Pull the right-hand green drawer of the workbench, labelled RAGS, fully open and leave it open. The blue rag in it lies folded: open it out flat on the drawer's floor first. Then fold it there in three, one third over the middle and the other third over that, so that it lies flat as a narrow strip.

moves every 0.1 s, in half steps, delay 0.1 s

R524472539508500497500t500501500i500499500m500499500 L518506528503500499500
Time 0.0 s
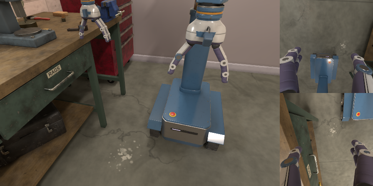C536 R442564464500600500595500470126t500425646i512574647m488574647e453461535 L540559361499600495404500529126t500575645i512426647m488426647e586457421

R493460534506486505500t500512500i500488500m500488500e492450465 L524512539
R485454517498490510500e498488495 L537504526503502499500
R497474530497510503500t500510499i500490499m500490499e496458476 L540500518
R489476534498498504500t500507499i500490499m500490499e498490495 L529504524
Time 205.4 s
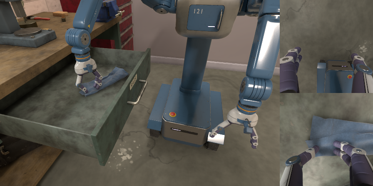C536 R440609418501600501573499568036t500473645i512526646m488526646e471499477 L588636362498600495405499530126t500575645i512426647m488426647e606510412

R500460509500518500500t500501500i500499500m500499500
R501468512500530500500t500512496i500490497m500490497
R501476512502538501500t500523491i500482494m500482494
R499482511502540501500t500504500i500498500m500497500
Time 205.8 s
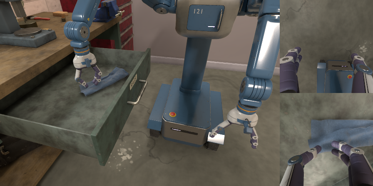C536 R440602419501600501583499556018t500483643i512518645m488518645e471495480 L588636362498600495405499530126t500575645i512426647m488426647e606510412

R501484512500540500500t500491504i500506503m500506503
R501486512500538500500
R501488512500538500500
R501488512502540501500
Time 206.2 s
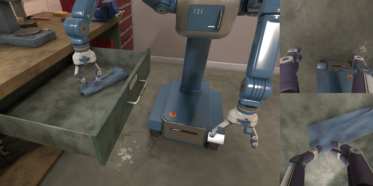C536 R440600420501600501595499531022t500480645i512519646m488519647e471494482 L588636362498600495405499530126t500575645i512426647m488426647e606510412

R501490512501540503500i500501500m500501500
R501490512501538503500t500499500m500501500
R500490513500538500500
R500488513500538500500
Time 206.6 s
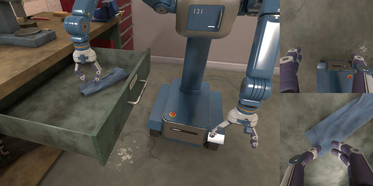C536 R440598421501600501600499501025t500478646i512521647m488521647e470492485 L588636362498600495405499530126t500575645i512426647m488426647e606510412

R501488512500540500500
R501490512500538500500
R501490512500538500500
R500488513502540501500
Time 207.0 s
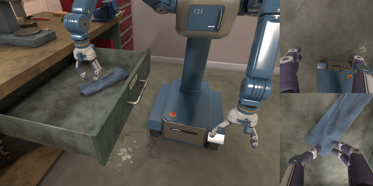C536 R440596422501600500597499477026t500478646i512521647m488521647e470492486 L588636362498600495405499530126t500575645i512426647m488426647e606510412

R500488513502540501500
R501490512502538501500
R501490512500538500500
R501490512499538502500
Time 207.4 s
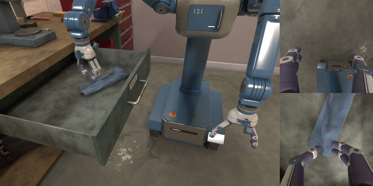C536 R440595423501600501587500451026t500478646i512521647m488521647e470491488 L588636362498600495405499530126t500575645i512426647m488426647e606510412

R501488512499538502500
R501490512502534501500
R501490512500530500500
R502492510500526500500
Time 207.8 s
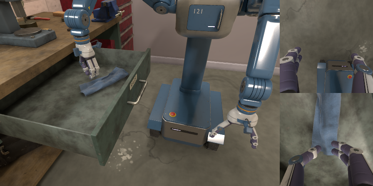C536 R440593424500600500570500429026t500478646i512521647m488521647e469490490 L588636362498600495405499530126t500575645i512426647m488426647e606510412

R502494510500516500500
hold
hold
hold
hold
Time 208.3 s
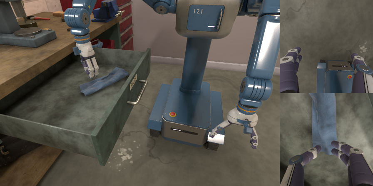C536 R441592424500600500565500424026t500478646i512521647m488521647e469490491 L588636362498600495405499530126t500575645i512426647m488426647e606510412

hold
R500496509
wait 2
R500498509
hold
R497506501498502499500t500497500i500503500m500503500
R495520487496504500500
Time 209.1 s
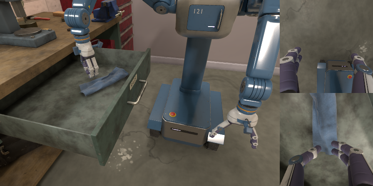C536 R440593424500600499565499424027t500477646i512521647m488521647e469490491 L588636362498600495405499530126t500575645i512426647m488426647e606510412

R490536473492506498500
R486548463490508498500
R487550470490506498500
R492542483494504499500
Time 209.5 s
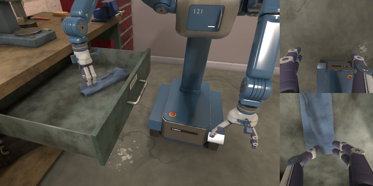C536 R438602416502600494562494422031t500475646i512523647m488524647e470496482 L588636362498600495405499530126t500575645i512426647m488426647e606510412

R497534497
R500528504
R501520507
hold
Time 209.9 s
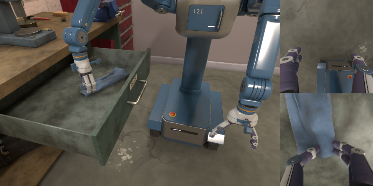C536 R437608415502600493561493421031t500475646i512524647m488524647e470499479 L588636362498600495405499530126t500575645i512426647m488426647e606510412

hold
hold
R500500509498500499500t500505500i500495500m500495500
R497500512497500497500
R496500514495500496500t500505500i500495500m500495500
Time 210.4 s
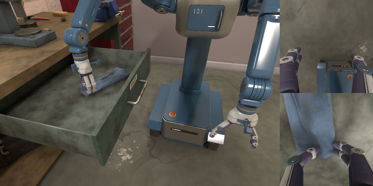C536 R437609415502600492562493422029t500476645i512523647m488523647e469499479 L588636362498600495405499530126t500575645i512426647m488426647e606510412

R495500515495502496500t500504500i500495500m500494500
R495500515495502496500t500504501i500495500m500494500
R496500514495500496500t500504501i500495500m500494500
R498500514t500504501i500494500m500494500
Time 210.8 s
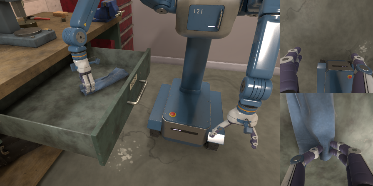C536 R436609416504599489561488422015t500484645i512517647m488516647e467500482 L588636362498600495405499530126t500575645i512426647m488426647e606510412

R497500516497500497500t500500501i500499499m500499499
R497500516495500496500t500512495i500490496m500490496
R497500516t500521489i500482492m500482492
Rt500521488i500482492m500482492
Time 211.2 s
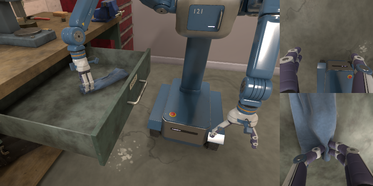C536 R435609417507599486561484422004t500490644i512511646m488511646e465501485 L588636362498600495405499530126t500575645i512426647m488426647e606510412

Rt500515492i500487495m500486494
Rt500513493i500490496m500489495
Rt500511495i500492497m500490496
Rt500509496m500491497
R501496507502502501500t500508496i500494498m500492497
